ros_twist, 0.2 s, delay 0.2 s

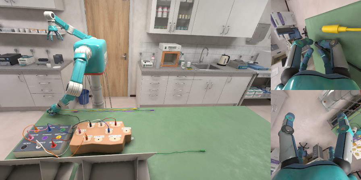R 397 -126 1448, -1 0 -100, 0 100 0, 126, tips 0 -73 123, 72 0 123, 0 72 123, -72 0 123. L 353 362 869, 75 -15 -64, -58 -60 -55, 22, tips 0 17 122, 19 0 123, 0 -19 123, -17 0 122. Base. Camera -309 1350 1625, -10 -88 -47, -100 9 5

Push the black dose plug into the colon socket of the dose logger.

right_twist: {linear: {x: 0.000, y: 0.000, z: 0.000}, angular: {x: 0.00, y: 0.00, z: 0.00}}
right_gripper: {position: 0.126}
right_thumb: {thumb_x: 0.000, thumb_y: 0.000, thumb_z: 0.000}
right_index: {index_x: 0.000, index_y: 0.000, index_z: 0.000}
right_middle: {middle_x: 0.000, middle_y: 0.000, middle_z: 0.000}
right_ring: {ring_x: 0.000, ring_y: 0.000, ring_z: 0.000}
left_twist: {linear: {x: -0.004, y: 0.003, z: -0.006}, angular: {x: 0.00, y: 0.00, z: 0.00}}
left_gripper: {position: 0.017}
left_thumb: {thumb_x: 0.000, thumb_y: 0.011, thumb_z: 0.000}
left_index: {index_x: -0.017, index_y: 0.000, index_z: 0.000}
left_middle: {middle_x: 0.000, middle_y: 0.015, middle_z: 0.000}
left_ring: {ring_x: -0.011, ring_y: 0.000, ring_z: 0.000}
cmd_vel: {linear: {x: 0.000, y: 0.000}, angular: {z: 0.00}}
